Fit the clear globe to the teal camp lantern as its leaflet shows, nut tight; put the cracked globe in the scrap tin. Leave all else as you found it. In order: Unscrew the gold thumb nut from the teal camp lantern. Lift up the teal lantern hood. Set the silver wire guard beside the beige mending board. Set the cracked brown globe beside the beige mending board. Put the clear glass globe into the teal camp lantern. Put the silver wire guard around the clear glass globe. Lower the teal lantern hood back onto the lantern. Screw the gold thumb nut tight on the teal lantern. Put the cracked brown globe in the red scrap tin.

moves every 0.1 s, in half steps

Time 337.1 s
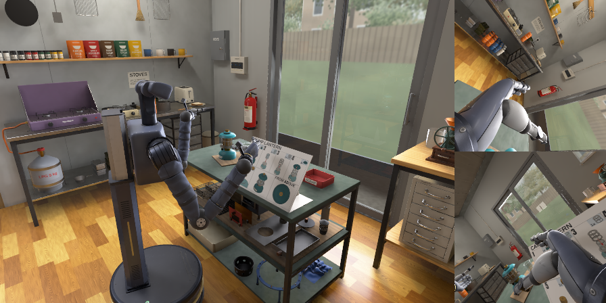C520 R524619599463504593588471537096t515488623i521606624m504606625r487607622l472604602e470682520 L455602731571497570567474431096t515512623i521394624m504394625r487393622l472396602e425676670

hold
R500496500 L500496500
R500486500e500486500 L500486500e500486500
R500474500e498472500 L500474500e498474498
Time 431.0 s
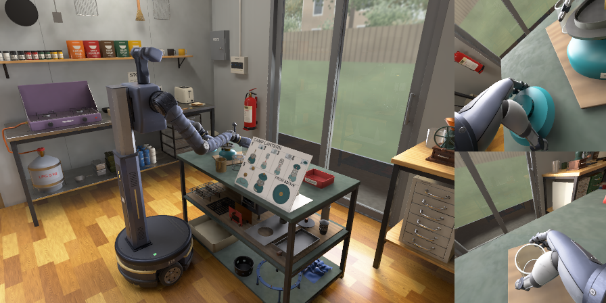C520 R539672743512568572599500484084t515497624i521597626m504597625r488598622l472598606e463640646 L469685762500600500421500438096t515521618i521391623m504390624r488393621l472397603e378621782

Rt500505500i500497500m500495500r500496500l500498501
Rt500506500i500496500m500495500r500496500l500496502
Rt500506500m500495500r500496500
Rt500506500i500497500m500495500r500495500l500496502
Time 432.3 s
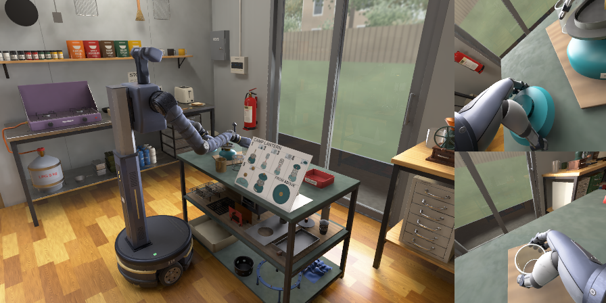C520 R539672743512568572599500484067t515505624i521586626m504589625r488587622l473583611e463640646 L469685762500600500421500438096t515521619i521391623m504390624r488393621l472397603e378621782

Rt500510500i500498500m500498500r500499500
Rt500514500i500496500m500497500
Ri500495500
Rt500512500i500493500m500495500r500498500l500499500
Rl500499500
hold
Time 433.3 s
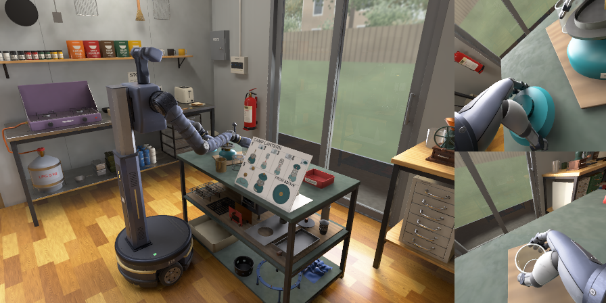C520 R539672743512568572599500484064t515508624i521586626m504588625r487587622l472583609e463640646 L469685762500600500421500438096t515521618i521391623m504390624r488393621l472397603e378621782

R500486500e510496494
R500466500
R502436500
R500414500
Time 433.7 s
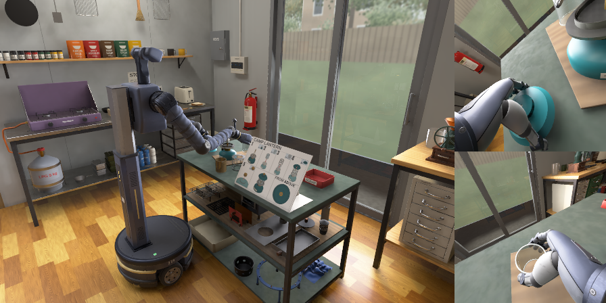C520 R540662743512568572599500484064t515508624i521585626m504588625r487587622l472583609e465639645 L469685762500600500421500438096t515521618i521391623m504390624r488393621l472397603e378622782

R500400500
R498396500e528478499
R490394498e530476499
R482398494
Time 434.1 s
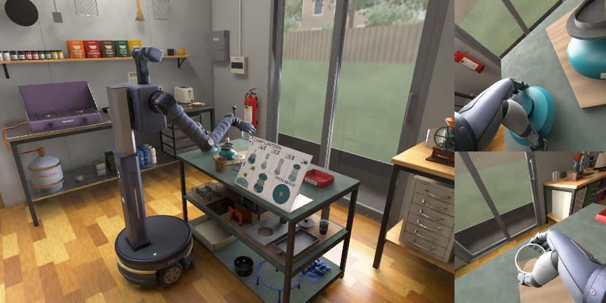C520 R538639743512568572599500484064t515508624i521585626m504588625r487587622l472583609e471634645 L469685762500600500422500438096t515521618i521391623m504390624r488393621l472397603e378621782

R466404487500504500500
R448412481500510500500
R432424477500514500500
R423436473500516500500e490506510
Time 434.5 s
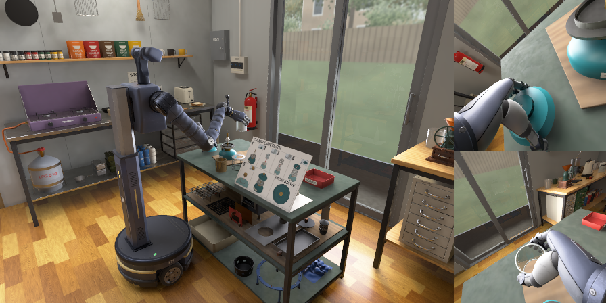C520 R529623739517568571597500477064t515508624i521585626m504588625r487587622l472583609e471634646 L469685762500600500422500438096t515521618i521391623m504390624r488393621l472397603e378621782

R415446468500518500500e486508512
R411456466500518500500e482512518
R413468468500518502500e478514520
R421482470500516502500e478512518
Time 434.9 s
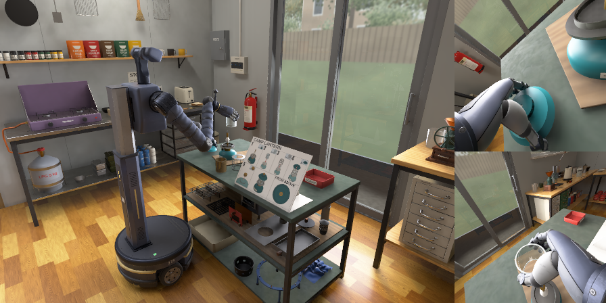C520 R508612730527568568593500463064t515508624i521585626m504588625r487587622l472583609e467636649 L469685762500600500421500438096t515521618i521391623m504390624r488393621l472397603e378622782

R448504483500510500500
R480524494
R496520498
R500508500
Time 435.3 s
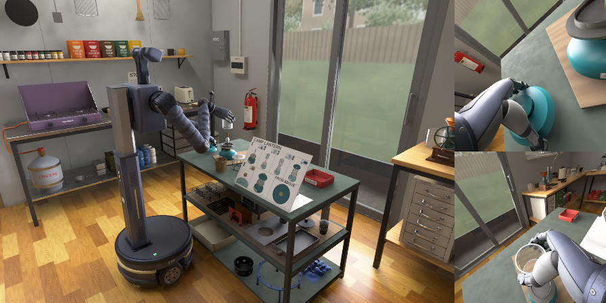C520 R504615729530568567592500460064t515508624i521585626m504588625r487587622l472583609e464639648 L469685762500600500421500438096t515521618i521391623m504390624r488393621l472397603e378622782

hold
hold
R498510500
R498526500498500500500
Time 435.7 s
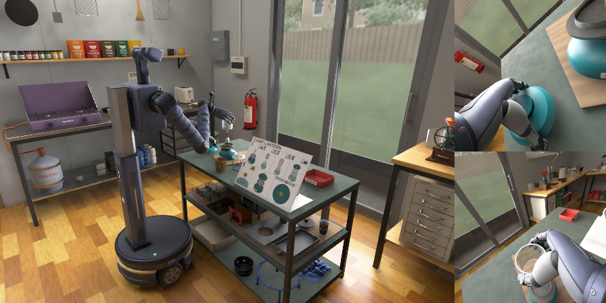C520 R503617729529568567592500460064t515508624i521585626m504588625r487587622l472583609e463639648 L469685762500600500421500438096t515521618i521391623m504390624r488393621l472397603e378621782

R500550498
R500568498e479518462
R498584498e475520456
R498588500500500500500e473520457
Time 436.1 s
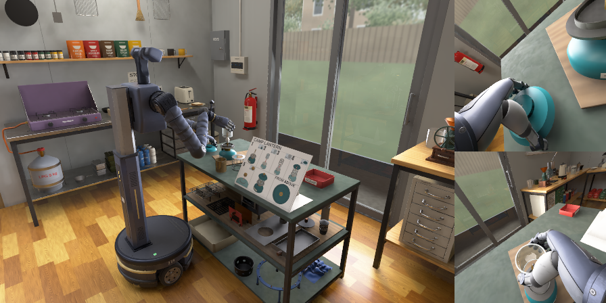C520 R503633729529569566592500460064t515508624i521585626m504588625r487587622l472583609e459643640 L469685762500600500421500438096t515521618i521391623m504390624r488393621l472397603e378621782

R498580500e475516466
R500564498e478510474
R500546498e486506484
R500528498
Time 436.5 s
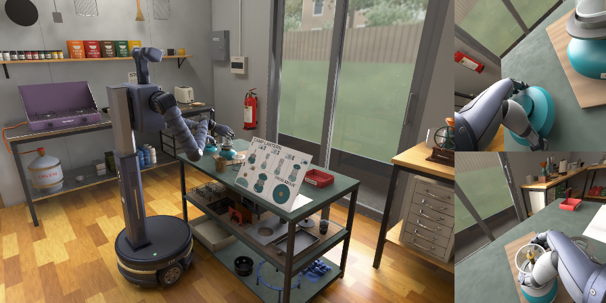C520 R503646729529569566592499460064t515508624i521585626m504588625r487587622l472583609e454646634 L469685762500600500422500438096t515521618i521391623m504390624r488393621l472397603e378621782

R500520500
R498514500
R498506500 Li499502500m500506501r501505501
hold
